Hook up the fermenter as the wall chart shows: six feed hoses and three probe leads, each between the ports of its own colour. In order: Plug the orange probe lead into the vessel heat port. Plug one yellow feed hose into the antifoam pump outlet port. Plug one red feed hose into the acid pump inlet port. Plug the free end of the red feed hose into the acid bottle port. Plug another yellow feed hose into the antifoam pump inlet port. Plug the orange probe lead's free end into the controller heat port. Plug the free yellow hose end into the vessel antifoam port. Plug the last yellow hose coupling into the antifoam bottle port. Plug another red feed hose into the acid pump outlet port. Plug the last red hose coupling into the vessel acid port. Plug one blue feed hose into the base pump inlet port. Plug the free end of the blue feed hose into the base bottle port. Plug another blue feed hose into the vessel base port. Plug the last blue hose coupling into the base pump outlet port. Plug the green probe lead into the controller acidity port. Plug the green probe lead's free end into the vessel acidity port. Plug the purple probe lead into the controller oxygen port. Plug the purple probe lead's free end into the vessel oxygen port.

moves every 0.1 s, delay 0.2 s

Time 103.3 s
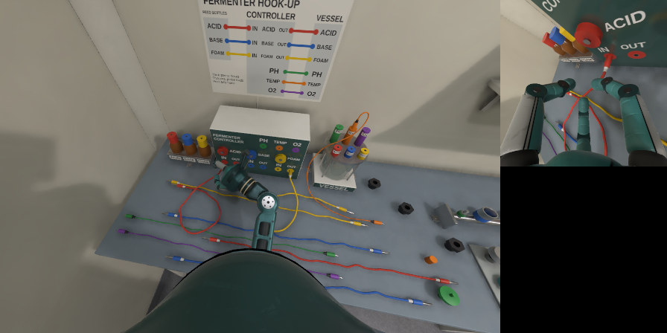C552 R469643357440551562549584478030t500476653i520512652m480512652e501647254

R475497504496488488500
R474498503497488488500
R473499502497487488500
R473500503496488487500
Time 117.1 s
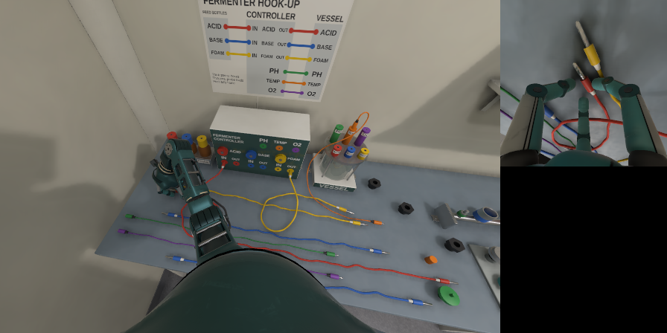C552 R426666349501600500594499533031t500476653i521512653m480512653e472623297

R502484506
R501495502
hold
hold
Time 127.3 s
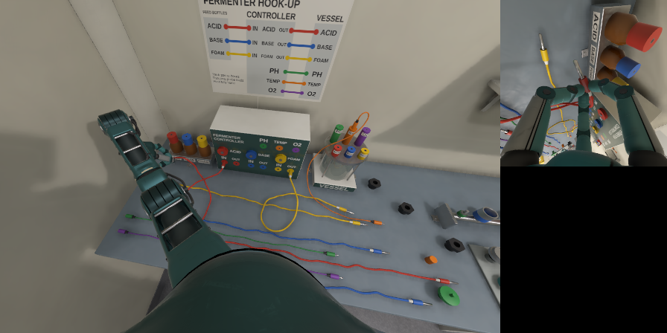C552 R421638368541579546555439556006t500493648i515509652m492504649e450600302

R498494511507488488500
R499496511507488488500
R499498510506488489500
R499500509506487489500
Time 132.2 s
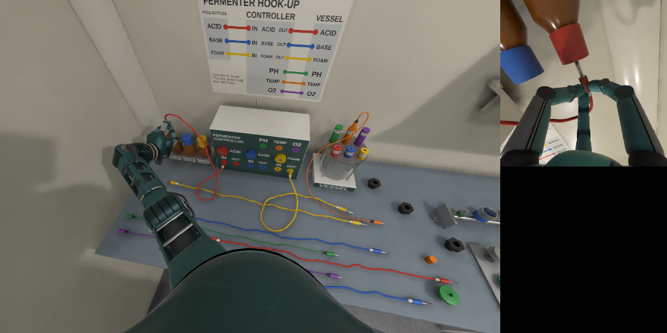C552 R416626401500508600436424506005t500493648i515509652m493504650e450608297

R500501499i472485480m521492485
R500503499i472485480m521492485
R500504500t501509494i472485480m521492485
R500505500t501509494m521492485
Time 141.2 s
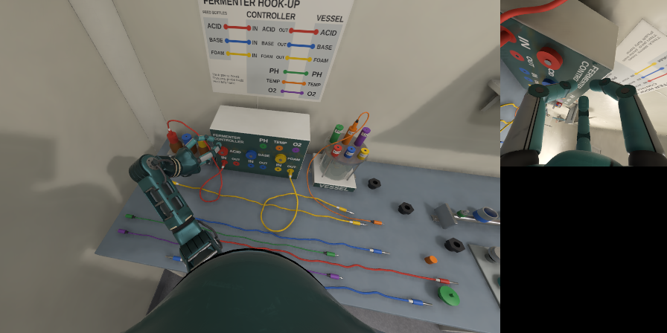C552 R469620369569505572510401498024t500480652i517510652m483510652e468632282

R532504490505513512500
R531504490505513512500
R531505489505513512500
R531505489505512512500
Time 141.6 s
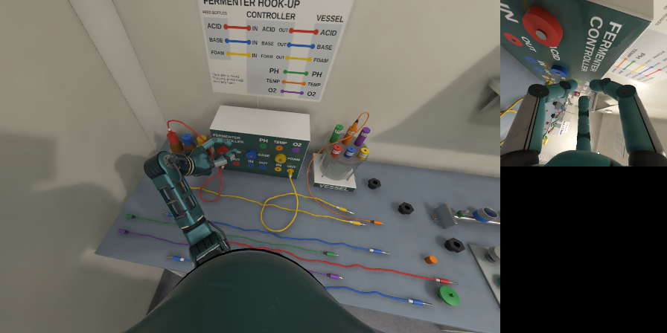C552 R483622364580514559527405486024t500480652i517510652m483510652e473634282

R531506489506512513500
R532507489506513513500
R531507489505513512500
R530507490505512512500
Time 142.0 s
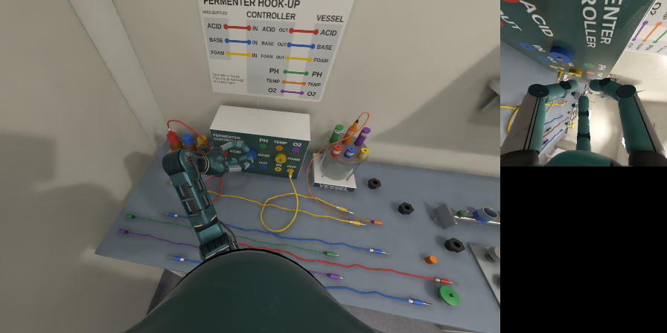C552 R497624358586526545541413472024t500480652i517510652m483510652e479636282

R530507490505512512500
R531507489505513511500
R530507489505513512500
R530507489505513512500
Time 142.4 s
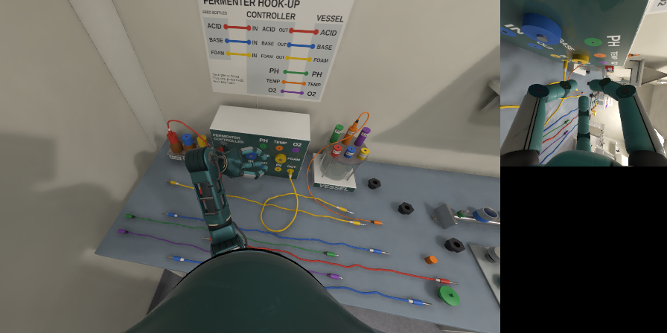C552 R511628353587539531549425457024t500480652i517510652m483510652e486637282

R530508489505513512500
R529508488505513512500
R529507488505513511500
R529507489505513511500
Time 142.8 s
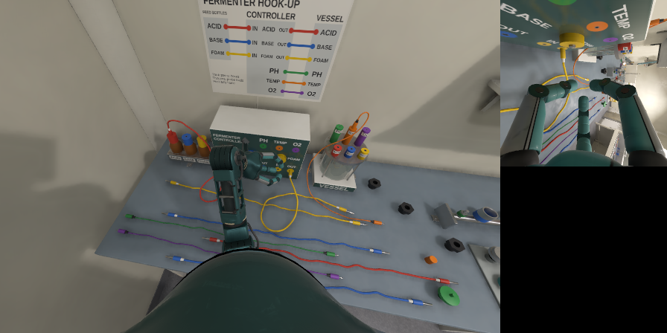C552 R524632348583553517552438441024t500480652i517510652m483510652e493638283

R529507489505513512500
R530507489505513512500
R530507489505513511500
R530507488505513511500
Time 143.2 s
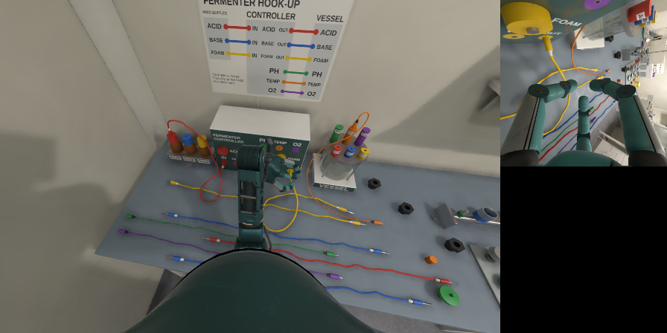C552 R535635343576565507549450428024t500480652i517510652m483510652e501638283

R530506488505513512500
R530506488505513512500
R530507487505513511500
R531507487505513511500
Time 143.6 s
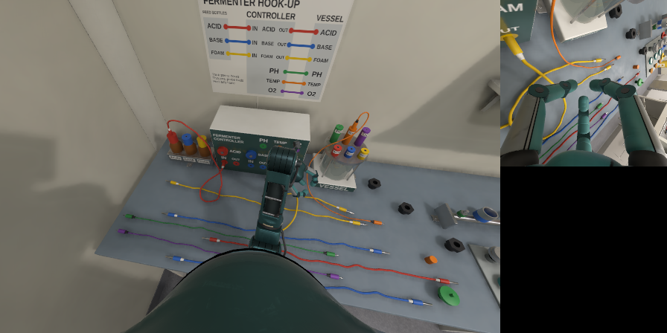C552 R550639337562579498540466415024t500480652i517510652m483510652e510638282

R531507487504513512500
R530508486504512512500
R530509486505513512500
R529510486505513512500
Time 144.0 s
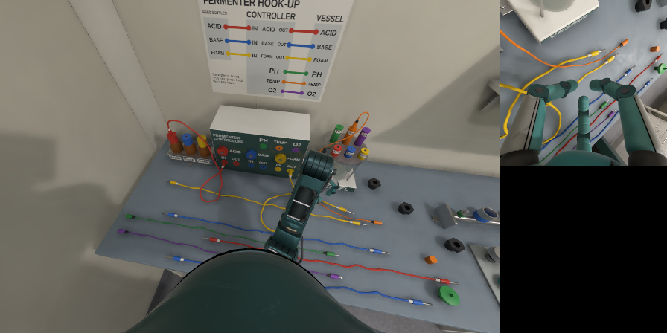C552 R563642331545589493526479406024t500480652i517510652m483510652e520637280

R528511486505512512500
R527513486504512512500
R525515486504512511500
R522516487505512511500
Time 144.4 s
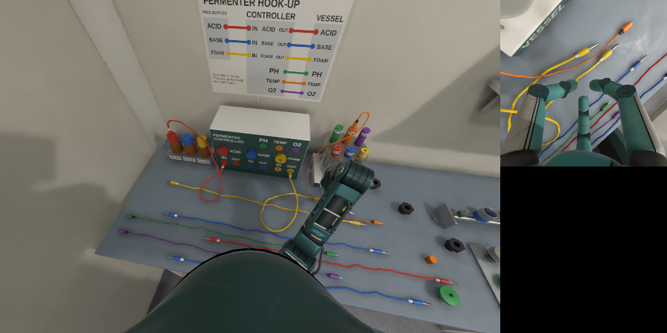C552 R574646326528596492513488401024t500480652i517510652m483510652e530635276

R517515490504510510500
R513513493503508508500
R507507496502505504500
hold
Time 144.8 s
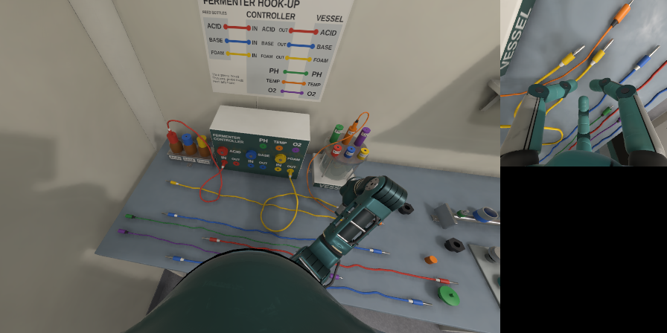C552 R584654319508600495494496400024t500480652i517510652m483510652e536634272

R499500500
hold
hold
hold
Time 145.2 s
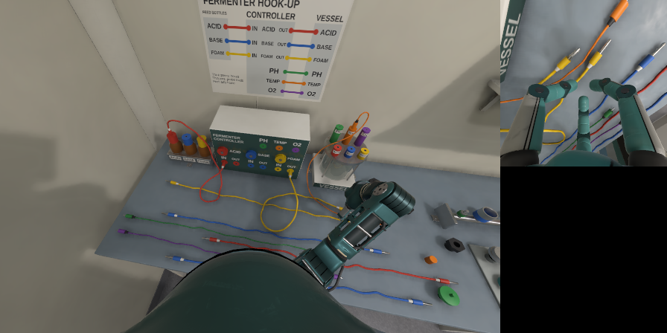C552 R586656318504600497490497401024t500480652i517510652m483510652e537634271

R500510498500499500500
R501519496
R501521496
R501518497
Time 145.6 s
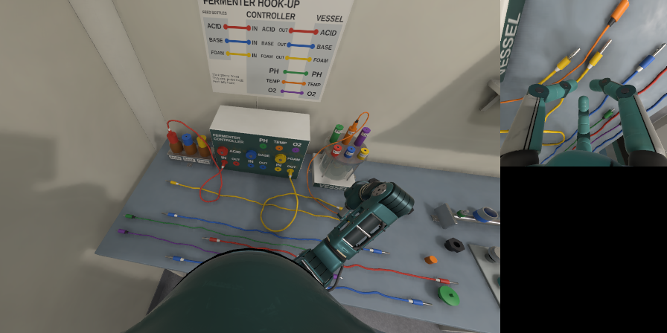C552 R586658318504600497491497400024t500480652i517510652m483510652e536634270

R500514498
R500509500
R500508500
R500507500
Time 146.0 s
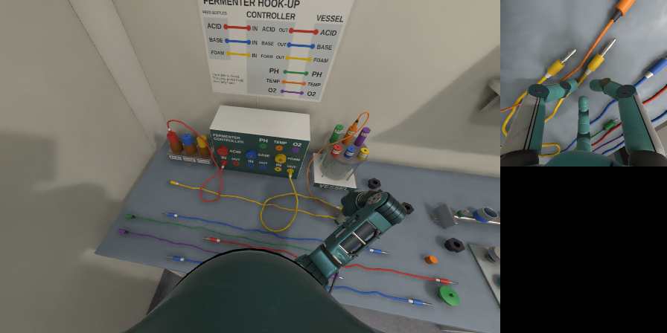C552 R586666317504600497491497400024t500480652i517510652m483510652e534637267

R500507500
R500506500
R500505499m500500501
Rt500502499i495497498m504498499
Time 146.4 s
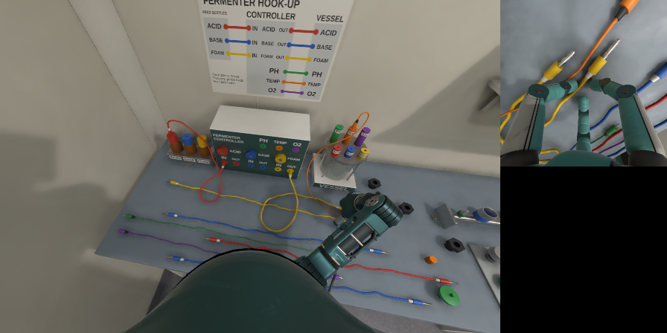C552 R587669317504600497491498400023t500480652i517510652m483510652e533637267

R500505500t500509496i487493493m512493494
Rt500516492i479488487m520488488
Rt500517492i479488486m521488486
Rm516491489
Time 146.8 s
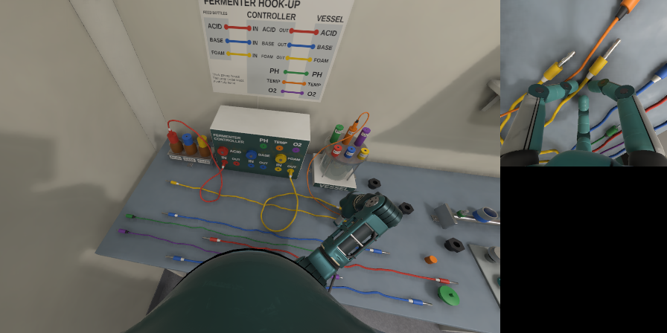C552 R587669317504600498491498400019t500481651i515508651m484509651e533637267

hold
Rt500514493i485491490
hold
Rt500515493
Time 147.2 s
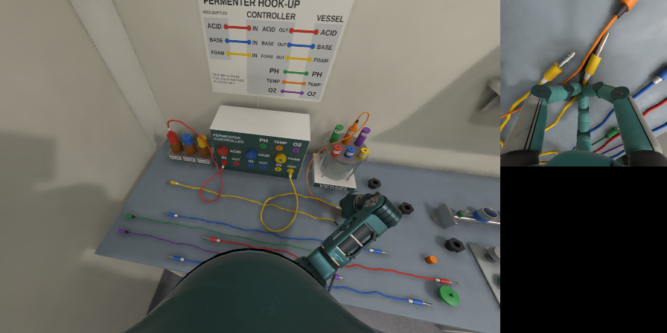C552 R587669317504600498491498400001t500487649i506503647m494503646e533637267

Rm514492490
R500498499
R500492499t500515492i484491488
R500480500t500516491m515491489
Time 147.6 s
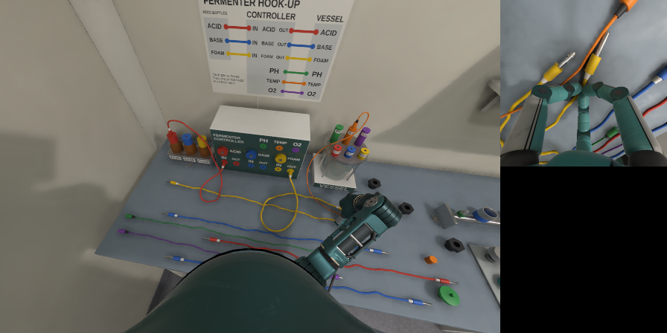C552 R587669317504600498491498400001t500487649i506503647m494503647e533637267

R500468500
R500470500
R500485500
hold
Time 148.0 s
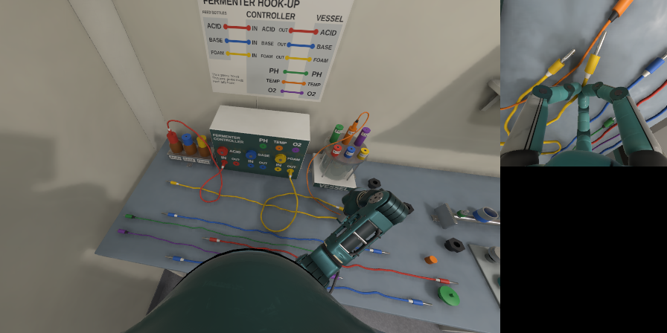C552 R587661317504600497491498400001t500487650i506503648m494503647e535636268

R500500500
hold
hold
Rt500514493i486492490m513492491
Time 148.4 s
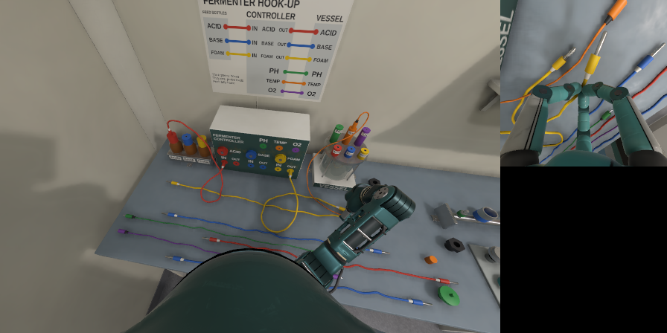C552 R587657317504600497491498400001t500487650i506503648m494503647e537635269

Rt500506497i496497497m504498498
Rt500496501i507504503m493504503
Rt500493503i512507505m488507505
Rt500493503i513507505m488507505
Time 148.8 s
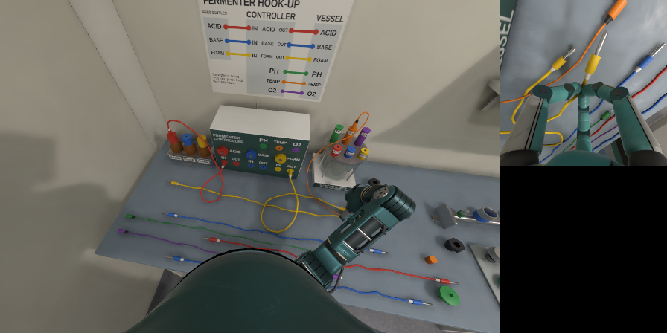C552 R587657317504600497491497400001t500487650i506503648m494503648e537635269

Ri507504503m493504503
R499499502t500499500
R499496506500499500500
R499495506
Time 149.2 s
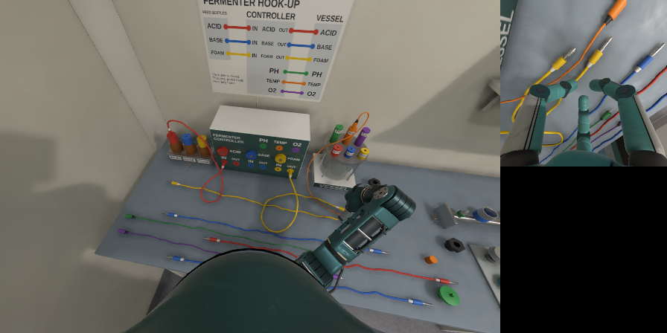C552 R587657317504600497491497400024t500480653i518510653m483510652e537635269

hold
Ri499500499
R500500500
hold
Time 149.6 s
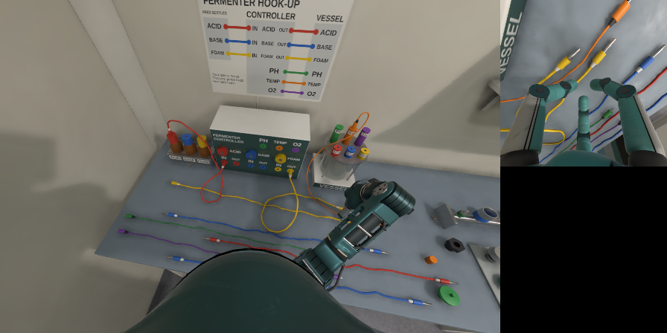C552 R586656319504600497492497400024t500480652i518510653m482510653e537634271

R502505499
R505515496500501500500
R506520494
R505520495500501500500
R503516497
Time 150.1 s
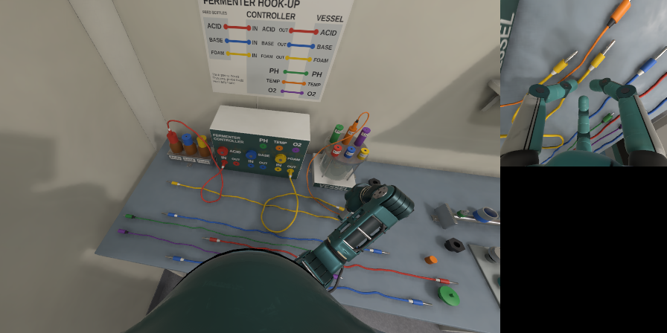C552 R588660318504600497491497400024t500480652i517510652m482510653e537634270

R501513498
R500510499
R500507500
R500506500
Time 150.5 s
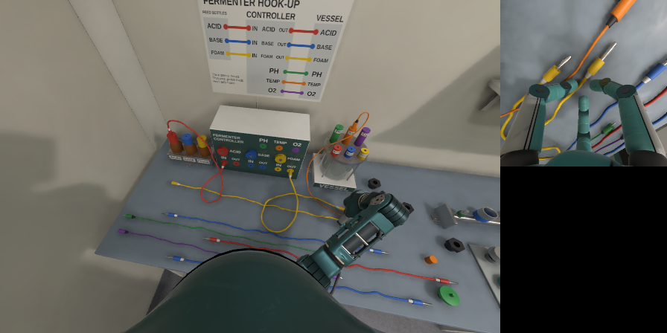C552 R589667316503600497490497401024t500480652i517510652m482510653e535636267

R500507500
R500507500
Rt500502500i498499500m502499500
Rt500504500i496498500m504498500
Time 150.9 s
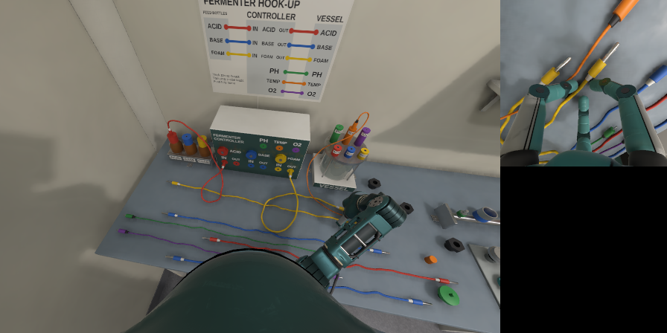C552 R589669317504600498490498400023t500480652i517510652m483510652e535637267

hold
Rt500504501i496498501m503498501
Rt500503501i496498500m503498501
Rt500503501i496497500m503498501
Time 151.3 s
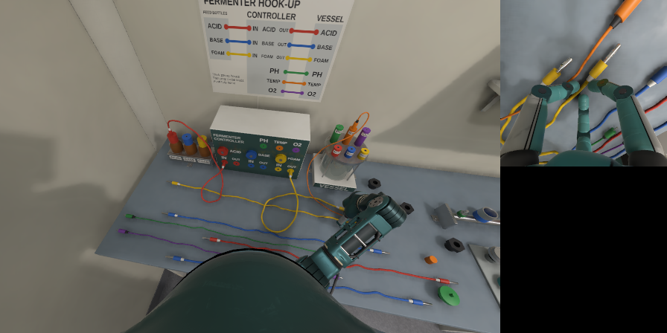C552 R589669317504600498490498400015t500484652i514508652m486508652e535637267

Rt500505500i495497499m504498500
Rt500505500i495497499m504498500
Rt500505500i495497499m504498500
Rt500506499i494497499m505497499
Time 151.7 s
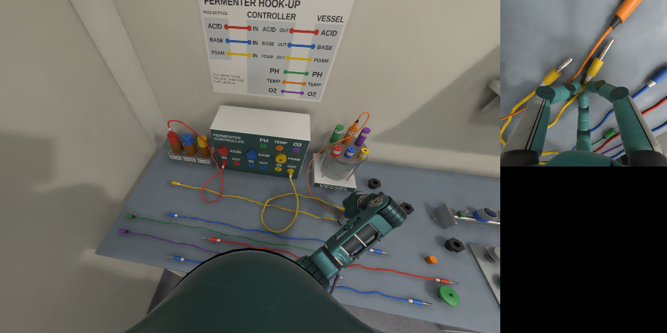C552 R589668317504600498490499400009t500487653i511506653m489506653e535637267

Rt500502499i493496499m506497499
Rt500503499i496498498m503498499
Rt500512494i486492491m513493492
Rt500520489i477487483m522488484
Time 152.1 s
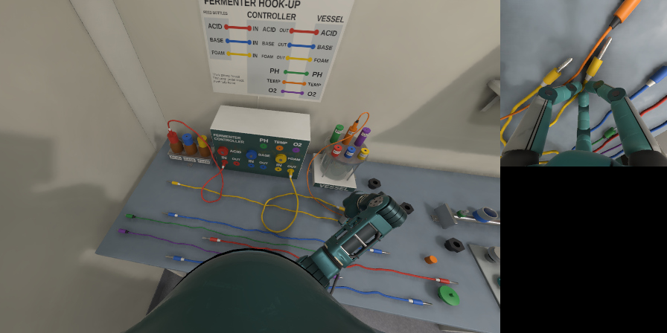C552 R589668317504600498490499400007t500487654i510506654m490506654e535637267

R499506498t500525485i471483477m528484478
R499500497i472484478
R499491497
R500475499
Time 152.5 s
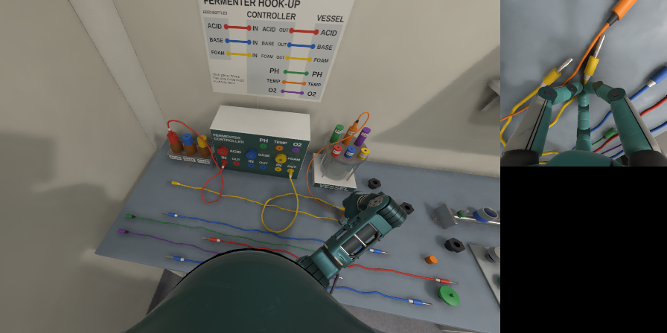C552 R589668317504600498490498400003t500489653i508505653m492505652e535637267

R500466500
R500477501
hold
R500500500
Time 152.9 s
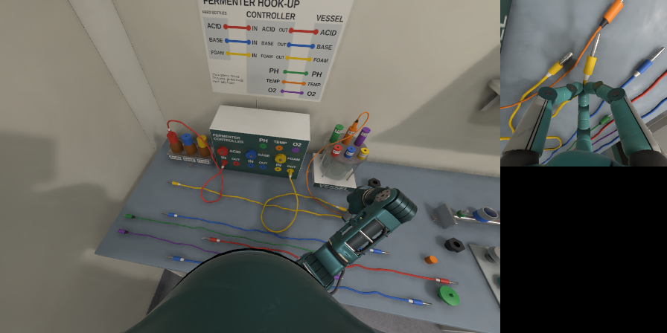C552 R589658316504600497490498401003t500489653i508505653m492504652e537635269

hold
R500499500499500499500
R498492500498499496500
R496483501497497492500
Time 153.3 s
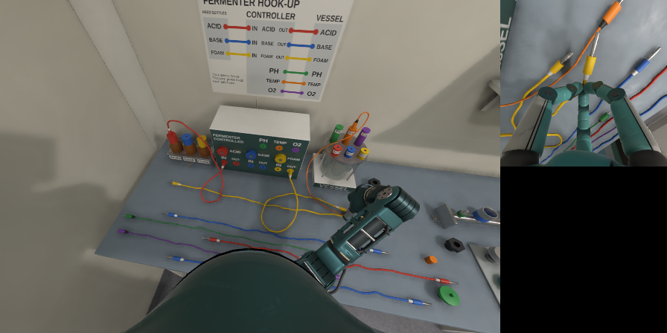C552 R589658316504600497490497401003t500489653i508505653m492504652e538634269

R494477502496495488500
R493474503495494485500
R492475505494494484500
R490477507494495484500
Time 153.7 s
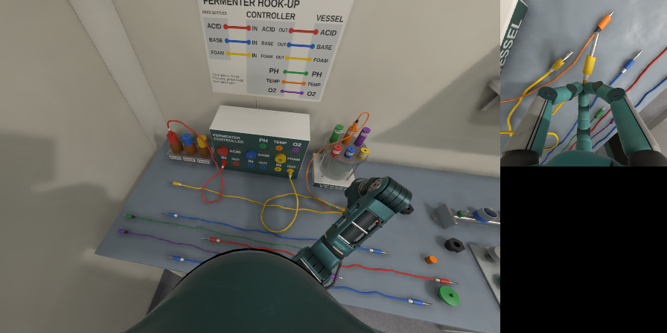C552 R587650317519598493495493400002t500489653i508505653m492504652e536634272

R487479508494495484500
R484482508494496484500
R479485507493496484500
R475487506492496484500
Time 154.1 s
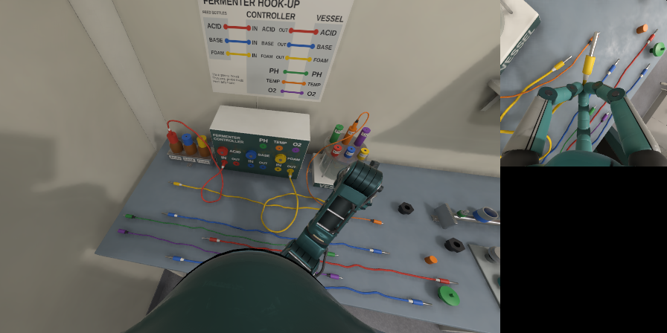C552 R583639320543589487500485401002t500489653i508504653m492504652e530635277

R470489502492496484500
R465491499492496484500m526485480
R461492494491496485500
R459492489491495485500
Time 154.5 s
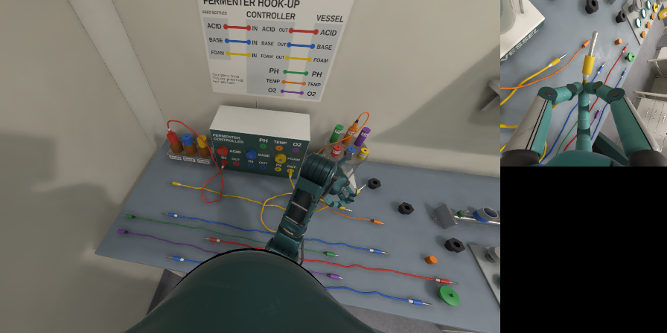C552 R572633321564574481501474404002t500489653i508504653m493504652e519637279

R458493484492495485500
R458493479492494485500
R460493477491493486500
R463494476491491488500
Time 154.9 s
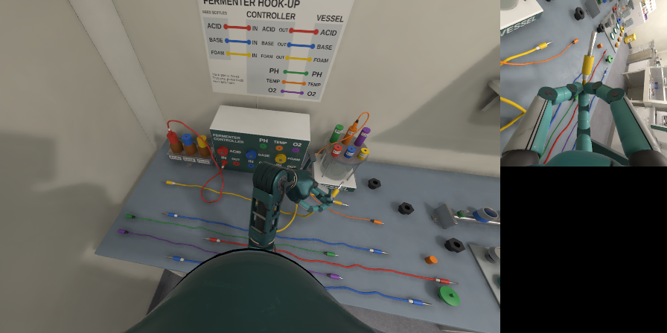C552 R554629316581554479501462408002t500489653i507504653m493504652e504642273

R470497481492489490500
R476500487491488492500
R482504496491487495500
R486509506491486497500
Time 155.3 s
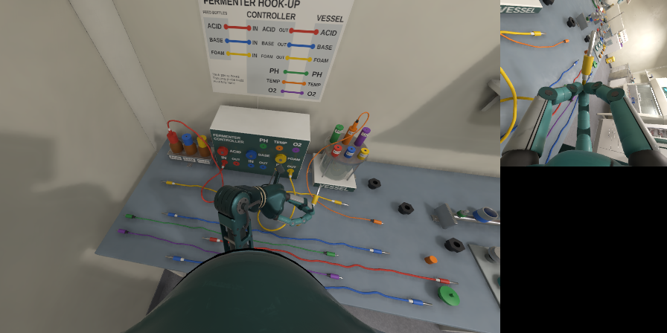C552 R539627307592536487508450414002t500489653i507504653m493504652e497646258

R489514515491485499500
R490517520491485502500
R492520525491485504500
R493523529491485505500
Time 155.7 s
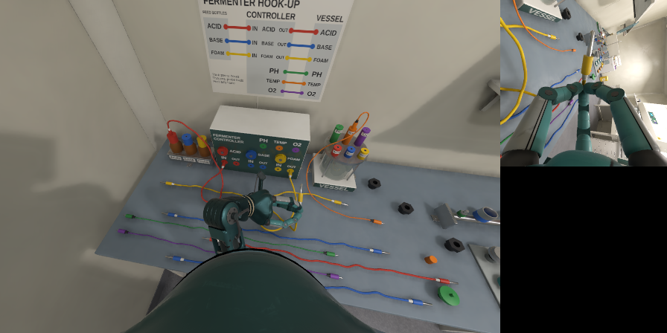C552 R534630310595532501521439423001t500489653i507504653m493504652e497647251

R493526531492485507500
R494528533493486509500
R496529534494486511500
R497529533495487513500
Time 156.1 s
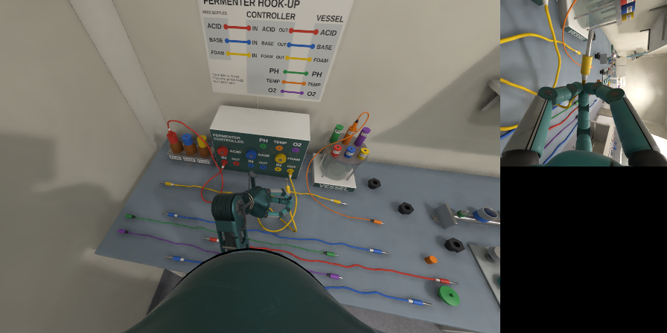C552 R530642324589541519544432441001t500489653i507504652m493504652e497647252

R498529532497488514500
R499527531499489514500
R500521526500492513500
R501515519500494511500
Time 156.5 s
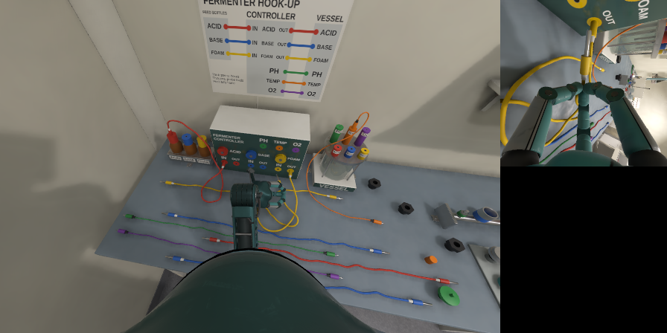C552 R528655339575558531566439456001t500489653i506504652m493504652e498647257

R501508510500497507500
hold
hold
hold
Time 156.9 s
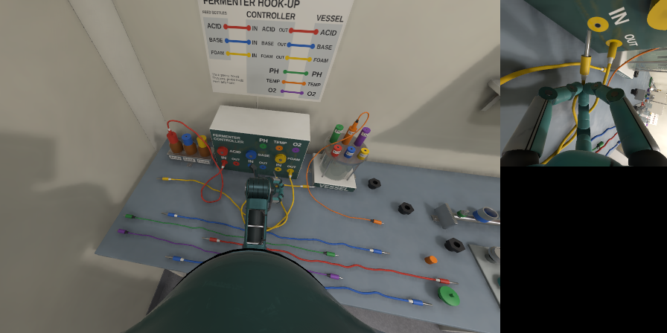C552 R528661346564568536576448461001t500489653i506504652m493504652e500646261

R501500500
R505498501
R508496501
hold
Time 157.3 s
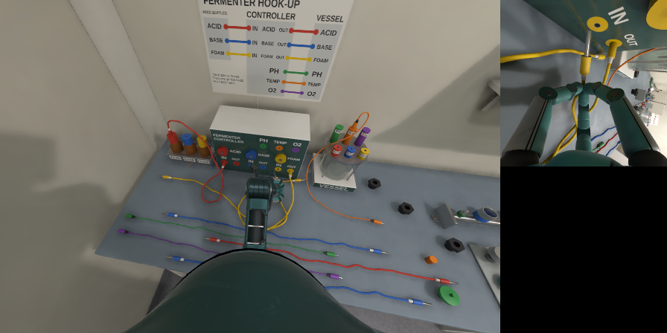C552 R529661346564568536576448461001t500489653i506504652m493504652e501646261

hold
R500500500
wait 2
R500499502
R500497504
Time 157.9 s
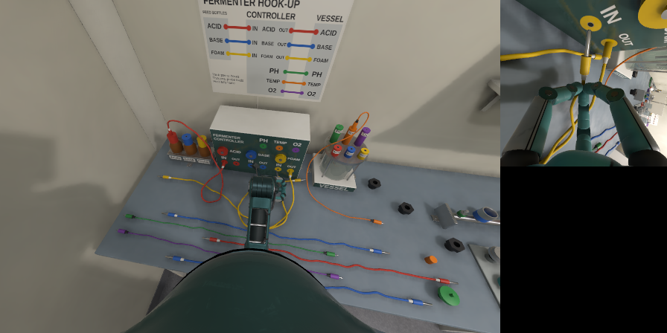C552 R531660347564568536576448461001t500489653i506504652m493504652e501646262

hold
R500500502
R503503503
R506505505
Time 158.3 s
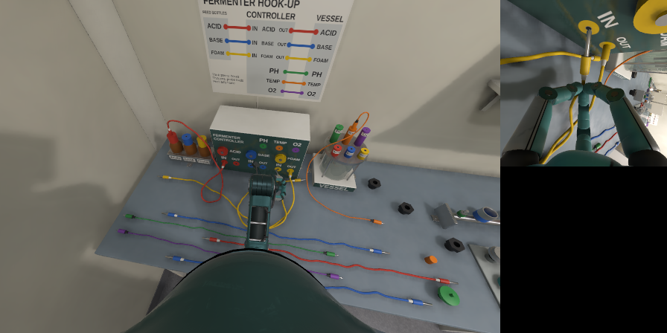C552 R531659348564568536576448461001t500489653i506504652m493504652e501645264

R506505505
R505504504
R504504503
R503504503
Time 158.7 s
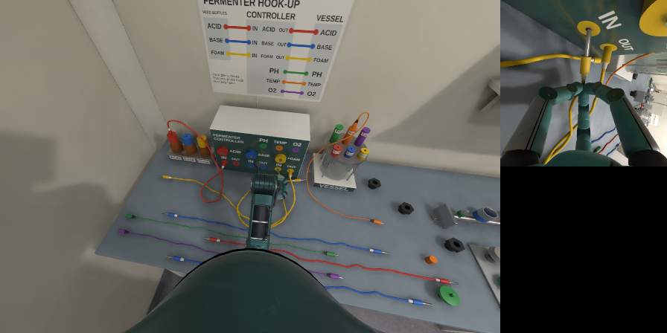C552 R533661349564568536576448461001t500489653i506504652m493504652e502645264

R504503503
R504503503
R501501502
R497497502
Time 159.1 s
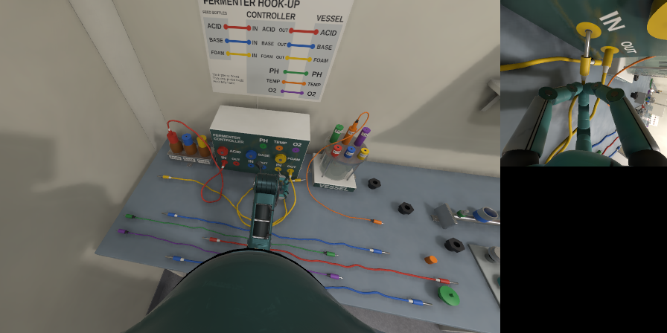C552 R534663351564568536576448461001t500489653i506504652m493504652e502645265

R493494500
R491494498
R491494499501499500500
R492495501
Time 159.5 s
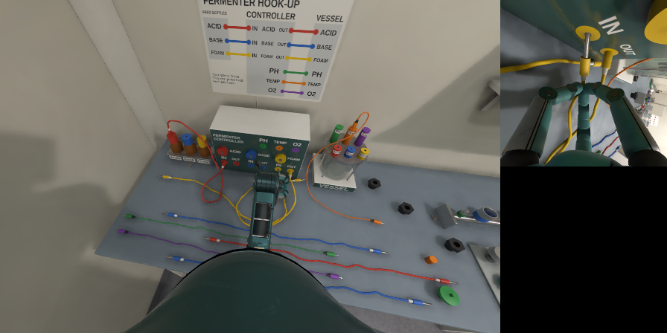C552 R533662351564568536576448461001t500489653i506504652m493504652e502645266

R492495502
R492495503
R492495504
R492494504
